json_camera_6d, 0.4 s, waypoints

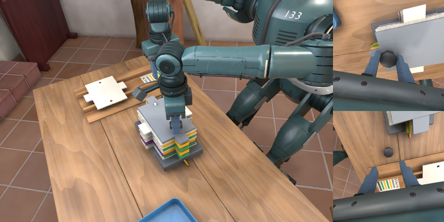R -12 -130 912, 5 73 68, -88 36 -32, 48. L 24 36 745, 7 73 68, -6 -68 73, 35. Base. Camera 671, -7 -73 -68
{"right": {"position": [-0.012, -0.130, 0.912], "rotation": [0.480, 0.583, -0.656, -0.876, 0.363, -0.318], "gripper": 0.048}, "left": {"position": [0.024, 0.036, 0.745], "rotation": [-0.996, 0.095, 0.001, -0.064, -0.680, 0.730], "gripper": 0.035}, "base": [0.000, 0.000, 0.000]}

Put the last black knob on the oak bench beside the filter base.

{"right": {"position": [-0.012, -0.130, 0.912], "rotation": [0.480, 0.583, -0.656, -0.876, 0.363, -0.318], "gripper": 0.048}, "left": {"position": [0.024, 0.036, 0.745], "rotation": [-0.568, 0.589, -0.575, -0.820, -0.345, 0.457], "gripper": 0.000}, "base": [0.000, 0.000, 0.000]}
